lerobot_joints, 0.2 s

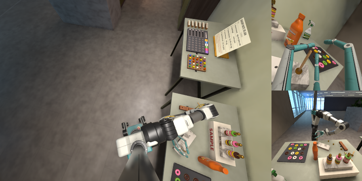R joints 16 82 -92 134 -92 108 141, -193 -357 160, -96 -26 5, -26 97 0, 42, tips 0 -14 200, 30 17 200, -29 17 200. Torso joints 264. Base. Camera 126 -26 1039, 35 -10 -93, -29 -96 0
{"j1.pos": 15.8, "j2.pos": 81.6, "j3.pos": -92.4, "j4.pos": 133.5, "j5.pos": -91.7, "j6.pos": 107.5, "j7.pos": 141.2, "grip.pos": 24, "thumb_x.pos": 0.0, "thumb_y.pos": -13.8, "thumb_z.pos": 199.6, "index_x.pos": 30.1, "index_y.pos": 17.3, "index_z.pos": 199.7, "middle_x.pos": -29.2, "middle_y.pos": 16.8, "middle_z.pos": 199.9, "t1.pos": 264.1, "forward.pos": 0.0, "left.pos": 0.0, "turn_left.pos": 0.0}

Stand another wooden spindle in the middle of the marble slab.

{"j1.pos": 18.4, "j2.pos": 82.4, "j3.pos": -90.0, "j4.pos": 135.6, "j5.pos": -88.6, "j6.pos": 110.5, "j7.pos": 141.3, "grip.pos": 17, "thumb_x.pos": 0.0, "thumb_y.pos": -18.5, "thumb_z.pos": 199.5, "index_x.pos": 18.8, "index_y.pos": 11.2, "index_z.pos": 199.7, "middle_x.pos": -17.9, "middle_y.pos": 10.6, "middle_z.pos": 199.9, "t1.pos": 264.2, "forward.pos": 0.0, "left.pos": 0.1, "turn_left.pos": 0.0}
